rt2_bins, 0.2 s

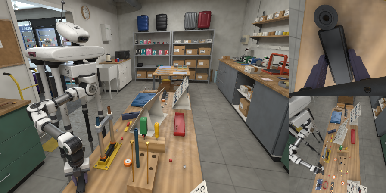R 627 -351 21, -1 0 -100, 58 82 -1, 39. Base. Camera 1246 -590 685, -58 73 -35, 79 61 -3

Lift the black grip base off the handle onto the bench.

0 128 128 123 128 128 128 187 128 128 128
